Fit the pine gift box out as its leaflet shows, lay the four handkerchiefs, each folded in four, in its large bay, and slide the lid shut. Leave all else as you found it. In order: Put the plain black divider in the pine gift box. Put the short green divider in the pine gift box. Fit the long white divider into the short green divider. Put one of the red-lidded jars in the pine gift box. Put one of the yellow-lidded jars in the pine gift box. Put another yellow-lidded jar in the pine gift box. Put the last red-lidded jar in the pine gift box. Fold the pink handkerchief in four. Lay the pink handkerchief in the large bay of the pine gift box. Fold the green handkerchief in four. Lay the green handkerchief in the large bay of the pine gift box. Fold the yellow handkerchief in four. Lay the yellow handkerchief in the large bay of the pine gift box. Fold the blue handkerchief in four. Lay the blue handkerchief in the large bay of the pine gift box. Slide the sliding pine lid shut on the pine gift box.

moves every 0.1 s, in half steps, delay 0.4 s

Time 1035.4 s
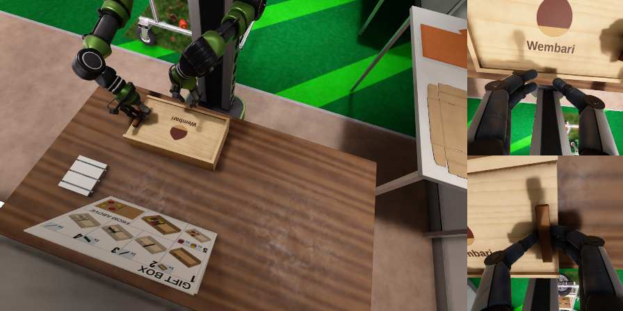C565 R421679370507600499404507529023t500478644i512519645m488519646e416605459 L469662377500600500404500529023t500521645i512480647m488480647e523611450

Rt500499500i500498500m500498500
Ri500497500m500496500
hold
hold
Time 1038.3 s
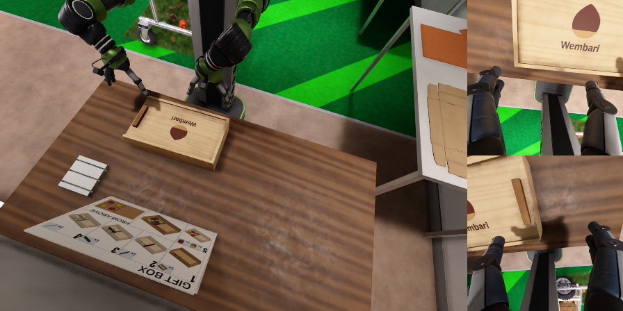C565 R413658388499599489407503537126t500425645i512574646m488574647e420611484 L490654375496599490404499527126t500575646i512426646m488426646e527612460

R486482535496504504500 L528490501494500503500
R491486525 L521494502
R494490520499502501500 L516496502
hold
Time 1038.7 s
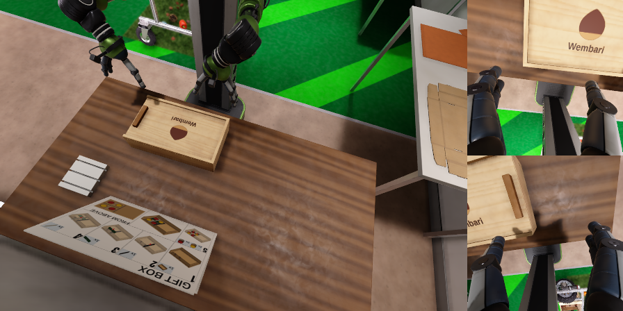C565 R410654395496599486408502540126t500425645i512574646m488574647e422612492 L496652375495599486403499526126t500575646i512426646m488426646e527611462

hold
L501498501
hold
hold
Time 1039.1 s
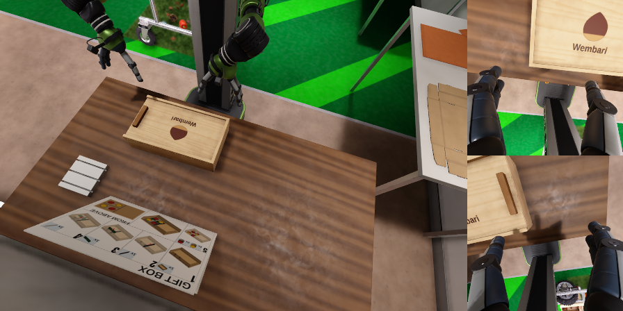C565 R408652400494599484409501541126t500425645i512574646m488574647e424612496 L499651375494599484403498526126t500575646i512426646m488426646e527611464

hold
hold
L497498503
hold
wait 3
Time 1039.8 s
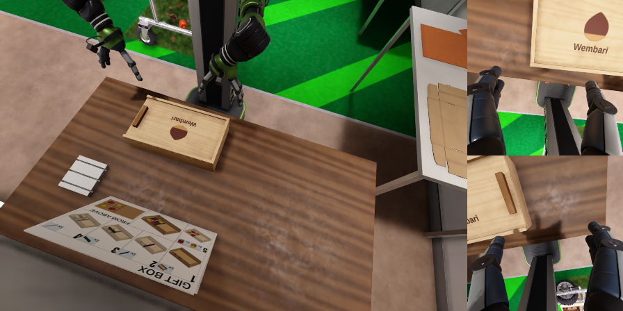C565 R408651400494599484409501542126t500425645i512574646m488574647e424612497 L500650375494599484403499526126t500575646i512426646m488426646e527611464

hold
hold
hold
hold
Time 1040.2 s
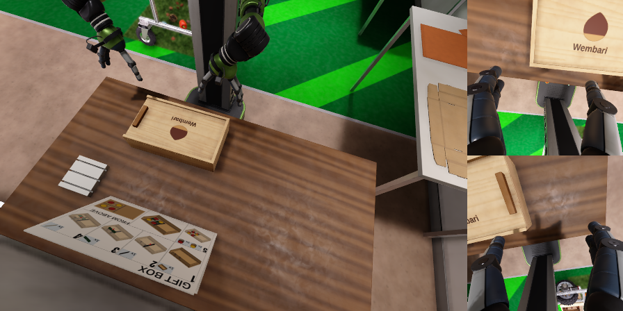C565 R408652400494599484409501542126t500425645i512574646m488574647e424612497 L500650375494599484403499526126t500575646i512426646m488426646e527611464

hold
hold
hold
hold
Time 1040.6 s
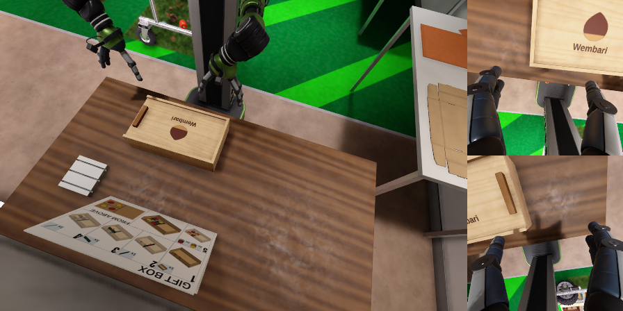C565 R408651400494599484409501542126t500425645i512574646m488574647e424612497 L500650375494599484403499526126t500575646i512426646m488426646e527611464

done
